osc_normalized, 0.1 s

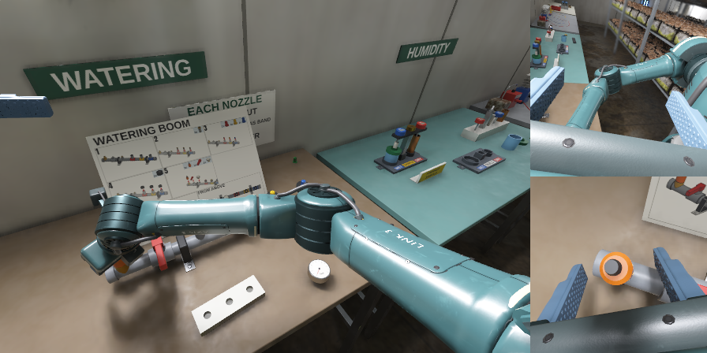R 510 186 97, 42 37 -83, 67 -74 0, 72. L 362 141 449, -8 -99 -7, -100 8 0, 110. Base. Camera 113 -24 549, 77 -22 -60, -28 -96 0

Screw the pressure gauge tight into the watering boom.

[-0.016, -0.012, 0.054, 0.000, 0.000, 0.000, -0.31, 0.000, 0.000, 0.000, 0.000, 0.000, 0.000, -1.00, 0.000, 0.000, 0.000]
